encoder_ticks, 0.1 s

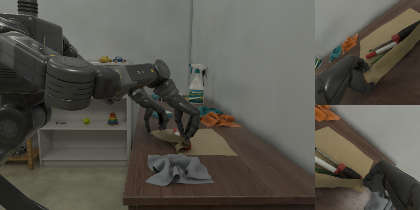R joints 69 40 -75 98 41 -72 60, 561 -168 862, -1 0 -100, 100 -1 -1, 0, tips 14 39 125, 19 47 124, 3 50 126, -13 47 122, -28 49 110. L joints 45 19 -62 107 9 -100 74, 472 56 816, 2 0 -100, -97 -25 -2, 40, tips 14 -19 124, 21 -74 126, 4 -74 126, -13 -74 122, -27 -77 109. Torso joints 277. Base. Camera 429 -964 1108, 5 98 -18, 100 -4 1
2836,2502,1200,3163,2513,1224,2731,0,14,39,125,19,47,124,3,50,126,-13,47,122,-28,49,110,2563,2263,1348,3265,2150,909,2891,40,14,-19,124,21,-74,126,4,-74,126,-13,-74,122,-27,-77,109,277,0,0,2048

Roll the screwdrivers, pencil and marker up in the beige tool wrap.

2836,2501,1200,3160,2514,1225,2730,0,18,69,111,20,33,119,5,40,122,-13,47,122,-28,49,110,2560,2264,1346,3259,2148,916,2891,39,15,-19,124,21,-74,126,4,-74,126,-13,-75,122,-27,-77,109,276,0,0,2048
